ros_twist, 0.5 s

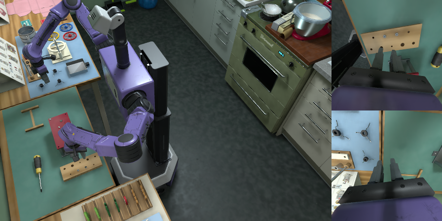R 438 -329 142, 0 0 -100, -25 97 0, 23. L 396 219 92, 0 -1 -100, 94 -33 1, 23. Base. Camera 318 988 1309, -28 -54 -79, -90 44 1

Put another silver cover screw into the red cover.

right_twist: {linear: {x: 0.000, y: 0.000, z: 0.000}, angular: {x: 0.00, y: 0.00, z: 0.00}}
right_gripper: {position: 0.023}
left_twist: {linear: {x: 0.000, y: 0.033, z: -0.057}, angular: {x: 0.00, y: 0.00, z: 0.10}}
left_gripper: {position: 0.023}
cmd_vel: {linear: {x: 0.000, y: 0.000}, angular: {z: 0.000}}
